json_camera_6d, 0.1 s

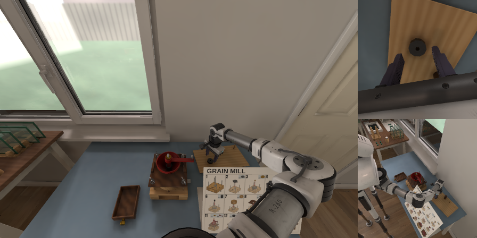R 202 237 780, 0 80 60, -58 -49 65, 52. Base. Camera 721, 0 -80 -60
{"arm": {"position": [0.202, 0.237, 0.780], "rotation": [-0.812, 0.349, -0.468, -0.583, -0.485, 0.651], "gripper": 0.052}, "base": [0.000, 0.000, 0.000]}

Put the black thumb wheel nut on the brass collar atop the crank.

{"arm": {"position": [0.202, 0.246, 0.787], "rotation": [-0.810, 0.351, -0.471, -0.587, -0.483, 0.649], "gripper": 0.052}, "base": [0.000, 0.000, 0.000]}
